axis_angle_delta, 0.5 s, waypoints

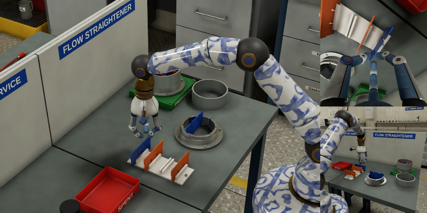R 602 106 98, -1 0 -100, 100 -1 -1, 16, tips 0 -16 146, 14 8 146, -14 8 146. Base. Camera -150 1244 1185, 42 -69 -58, -85 -52 0

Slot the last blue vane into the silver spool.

position: 0.9 2.2 -1.1; rotation: 0.47 -0.88 0.04 0.4; gripper: 1.6; thumb: 0.0 0.0 0.0; index: -0.1 0.0 0.0; middle: 0.0 0.0 0.0
base: 0.0 0.0 0.0
